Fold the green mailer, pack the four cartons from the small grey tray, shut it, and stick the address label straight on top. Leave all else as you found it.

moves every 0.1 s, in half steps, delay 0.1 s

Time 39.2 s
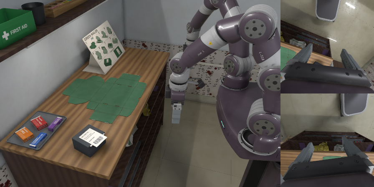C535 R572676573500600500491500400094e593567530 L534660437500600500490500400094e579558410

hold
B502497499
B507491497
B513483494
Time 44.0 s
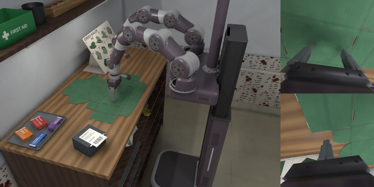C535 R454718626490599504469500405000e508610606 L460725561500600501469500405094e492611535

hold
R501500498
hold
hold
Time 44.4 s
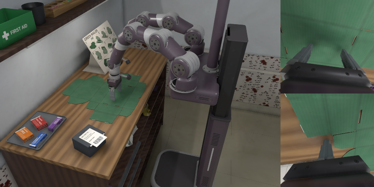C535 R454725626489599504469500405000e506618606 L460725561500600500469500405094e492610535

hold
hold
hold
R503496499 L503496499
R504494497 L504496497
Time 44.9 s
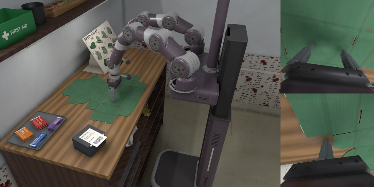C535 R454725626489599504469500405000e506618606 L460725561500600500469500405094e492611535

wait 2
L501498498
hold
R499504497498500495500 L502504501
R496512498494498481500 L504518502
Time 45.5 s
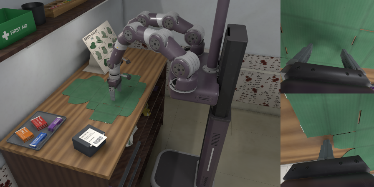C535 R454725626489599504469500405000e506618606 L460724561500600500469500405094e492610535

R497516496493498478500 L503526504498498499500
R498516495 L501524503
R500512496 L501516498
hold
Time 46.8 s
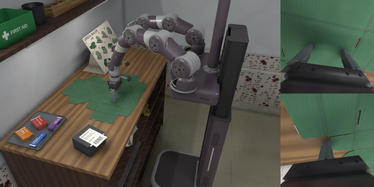C535 R453728623488599504470500405000e505622605 L460728562500600500470500405093e491615536

R498482487
R499470486
R497462480
R495460475
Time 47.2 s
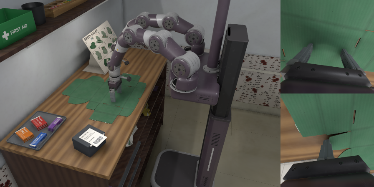C535 R452723622488599505470501405000e505618604 L460728562500600500470500405093e491614536

R494462472
R493466467
R490470463
R490474459
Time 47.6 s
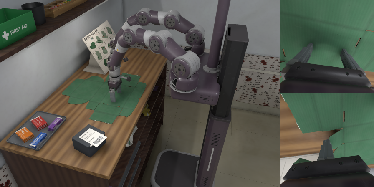C535 R451715618488599505470501405000e506612601 L460728562500600500470500405093e491615536

R489480458
R489484458
R487488457
R486496454
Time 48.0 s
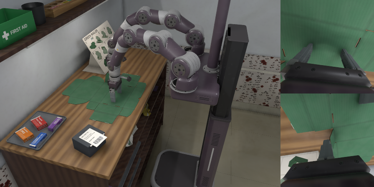C535 R448711609488599504470501405000e505608596 L460728562500600500470500405093e491615536

R486504454
R488516455
R488524459
R488536462
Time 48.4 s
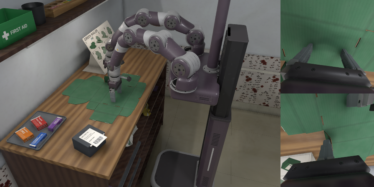C535 R445713600488599504470500405000e504610590 L460728562500600500470500405093e491615536

R491544466
R493548471
R495546479
R498530487
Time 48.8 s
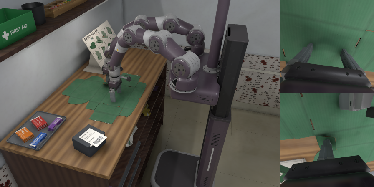C535 R443722593489599504470500405000e501618587 L460728562500600500470500405093e491614536

R504504497498500499500
R519466508495500488500
R542442515493500478500
R572444522496500482500
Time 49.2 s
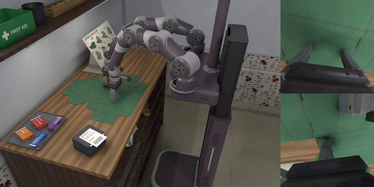C535 R446721594494600502470500405000e501619587 L460728562500600500470500405093e491614536

R598462529498500490500
R609480538498500492500
R612492546496500491500
R610504554496500486500
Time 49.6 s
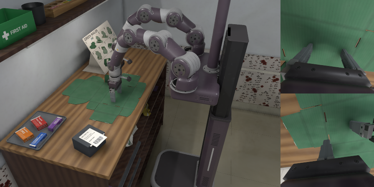C535 R465714600501600500470500405000e507605591 L460728562500600500470500405093e491615536

R607512555497500485500
R609520547497500485500
R612526532496500486500
R613534505496500486500
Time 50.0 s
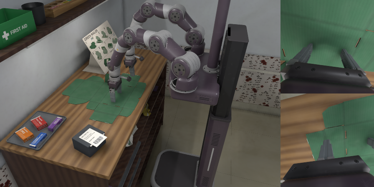C535 R487718611510599497470500405000e513600601 L460728562500600500470500405093e491615536

R603536485498500487500
R567524481
R525508491
hold
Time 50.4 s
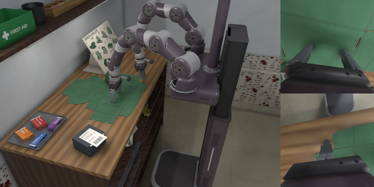C535 R504724609516599495470500405000e515601604 L460728562500600500470500405093e491615536

hold
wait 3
R498500499
hold
hold
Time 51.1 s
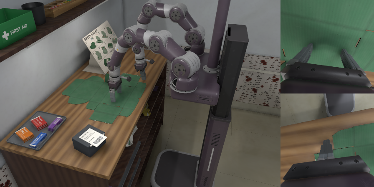C535 R504724609516599495470500405000e515602604 L460728562500600500470500405093e491615536

hold
R499512497
R497522494
R496520491
R497510489
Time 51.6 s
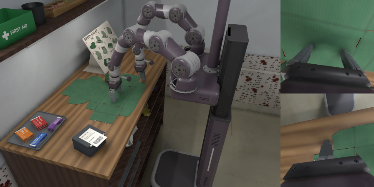C535 R504726609516599495470500405000e514604604 L460728562500600500470500405093e491615536

R499504486
R497498485
R496490486
R496480491
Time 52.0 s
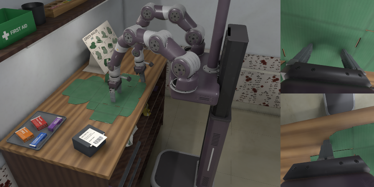C535 R503728607516599495470500405000e513605602 L460728562500600500470500405093e491615536

R495470488
R494462486
R492460480
R491460475
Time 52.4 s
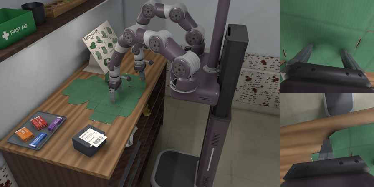C535 R503722605516599496470501405000e514600600 L460728562500600500470500405093e491615536

R488464471
R488468467
R486474463
R485478460
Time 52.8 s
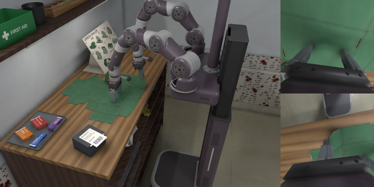C535 R501715600516599496470501405000e516594596 L460728562500600500470500405093e491615536

R487484457
R487488457
R488496455
R488504455
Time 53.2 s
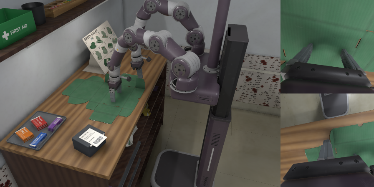C535 R498711592516599496470501405000e516591590 L460728562500600500470500405094e491615536

R487516457
R488526459
R488536462
R491542466
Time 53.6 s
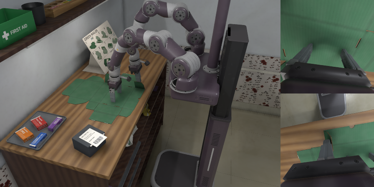C535 R495714583516599495470500405000e513594584 L460728562500600500470500405094e491615536

R493548471
R495546479500500500500
R498530490
R497504501
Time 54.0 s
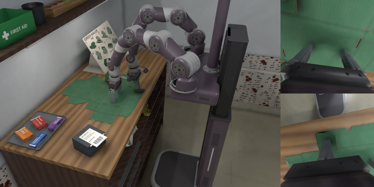C535 R494724577516599495470501405000e509603579 L460728562500600500470500405094e491615536

R482468522502500505500
R461440547503500511500
R445446570504500514500
R435468588504500514500
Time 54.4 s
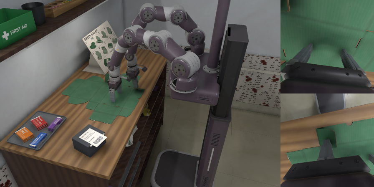C535 R490719581513599496470500405000e510599582 L460728562500600500470500405094e491615536

R448488602503500511500
R468498612502500508500
R488504616503500506500
R498508619503500506500
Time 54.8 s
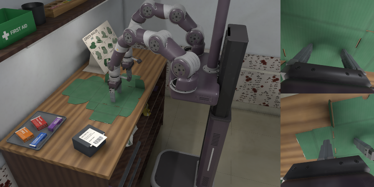C535 R479715602505600498470499405000e512599595 L460728562500600500470500405094e491615536

R501510618505500507500
R502518616503500506500
R501536609
R500550598504500502500
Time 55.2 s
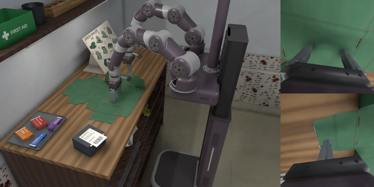C535 R479717626501600499470499405000e514603609 L460728562500600500470500405094e491614536

R500536559
R500514521
hold
hold
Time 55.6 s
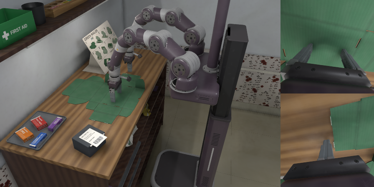C535 R479725640500600500470500405000e515612618 L460728562500600500470500405094e491614536

hold
R503510495
R505520491
R502518488500502500500
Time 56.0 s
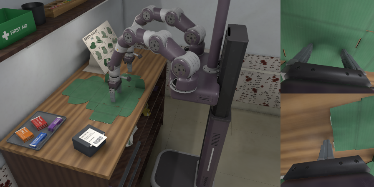C535 R479725639500600500470500405000e514613617 L460728562500600500470500405094e491615536

R498510487
R496504486
R497498485
R497492485
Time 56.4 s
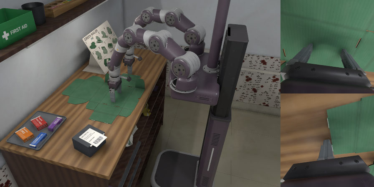C535 R479728637500600501469500405000e514615616 L460728562500600500470500405094e491615536

R498482487
R497470485
R495460479
R493458474
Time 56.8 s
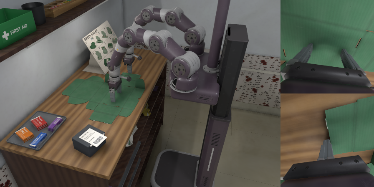C535 R478725636500600501469501405000e514611615 L460728562500600500470500405093e491614536

R491460470
R490462468
R489466465
R489470460
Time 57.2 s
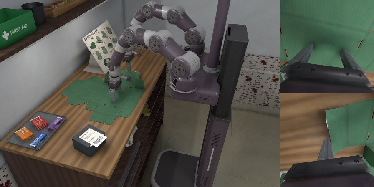C535 R477717631500600501469501405000e514604611 L460728562500600500470500405093e491614536

R487476457
R486484454
R485494451
R486504450
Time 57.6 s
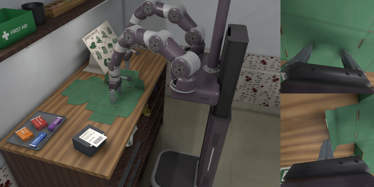C535 R474711624500600501469501405000e514599606 L460728562500600500470500405093e491615536

R484512449
R484518453
R489518458
R493482474
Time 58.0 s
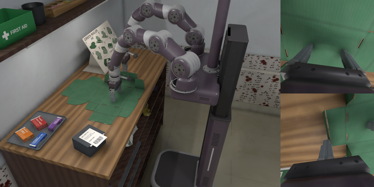C535 R471712614500600501469501405000e512601600 L460728562500600500470500405093e491615536

R502444496
R514444542
R525472577500500500540
R519492562500500500540
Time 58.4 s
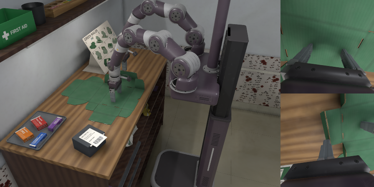C535 R472706614500600501469500405000e514595600 L460728562500600500470500405093e491615536

R508496527500500500540
R501498503500500500536
R501498498
hold
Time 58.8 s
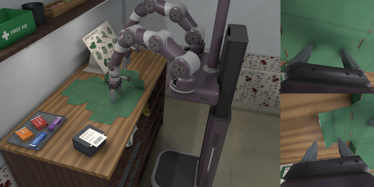C535 R474705622500600500470500405077e516595605 L460728562500600500470500405093e491615536

hold
hold
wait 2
R498534492
R494566486
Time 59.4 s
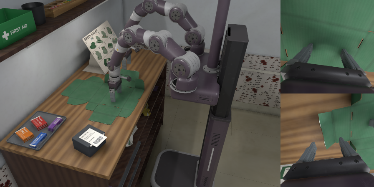C535 R474705622499600500469500405076e516595605 L460728562500600500470500405093e491615536

R495572484
R495554484500500500486
R496528482
R496504482502498501481
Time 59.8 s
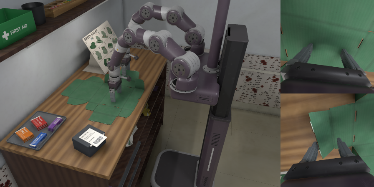C535 R473719619500600500469500405062e511605605 L460728562500600500470500405093e491614536

R496490482
R495494479500500500478
R497494485
R499502488498500499478
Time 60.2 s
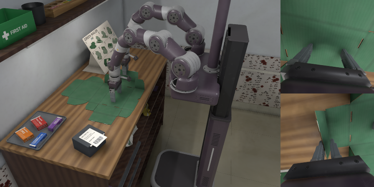C535 R471716616499600501470501405023e511604602 L460728562500600500470500405093e491615536

R501502494
hold
hold
R503504499
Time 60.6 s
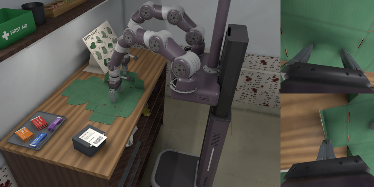C535 R471716615499600500470500405003e511603602 L460728562500600500470500405093e491615536

R501494498504500497500
R500480496506500497500
R499464488509500496500
R496454482511498497500
